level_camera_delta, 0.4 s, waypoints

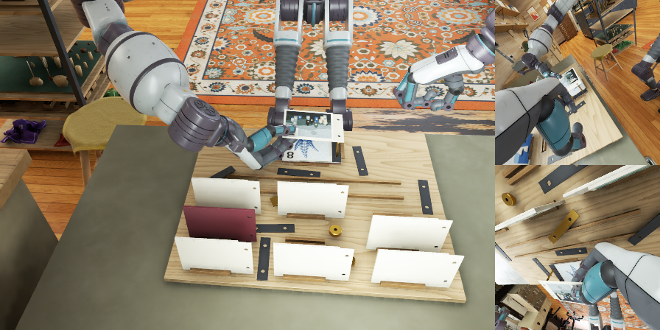R 58 681 789, 84 4 54, -5 100 1, 0, tips 21 45 153, 30 66 154, 6 66 154. L 355 634 800, 0 100 0, 99 0 -11, 13, tips 24 -34 134, 26 -81 135, 9 -54 93. Base. Camera 772, -4 70 71, 100 5 0

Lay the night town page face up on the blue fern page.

R500511500500500500499t501512496i500492497m500496498 L500500500500500500501t500501500i500500500m500500500 B500500500
